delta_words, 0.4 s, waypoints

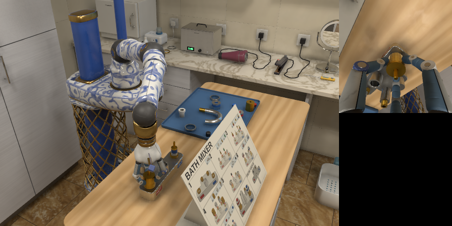R -80 733 793, 1 100 0, -95 1 32, 35, tips 0 -25 146, 24 10 146, -21 14 146. Base. Camera 810, -1 52 86, 100 2 0

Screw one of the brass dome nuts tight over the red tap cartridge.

R left 1 up 1 cw 3 close 15t500521490i467491482m524480484 B500500500
